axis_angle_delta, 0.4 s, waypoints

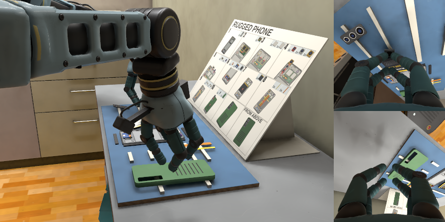R 397 -290 115, 22 13 -97, -50 87 0, 11, tips 19 -14 131, 19 14 131, -19 14 131, -19 -14 131. L 409 147 62, -11 -23 -97, 90 -43 0, 4, tips 19 10 131, 19 -10 132, -19 -6 130, -19 6 130. Base. Camera 264 -749 384, 23 90 -36, 97 -24 2

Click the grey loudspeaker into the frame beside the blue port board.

right position: 0.0 0.0 0.0; gripper: 1.2; thumb: 0.0 0.0 0.0; index: 0.0 0.0 0.0; middle: 0.0 0.0 0.0; ring: 0.0 0.0 0.0
left position: -3.7 -11.7 0.0; rotation: -0.04 0.00 1.00 16.2; gripper: 0.0; thumb: 0.0 -0.9 -0.3; index: 0.0 1.3 -0.6; middle: 0.0 0.9 -0.4; ring: 0.0 -0.9 -0.4
base: 0.0 0.0 0.0
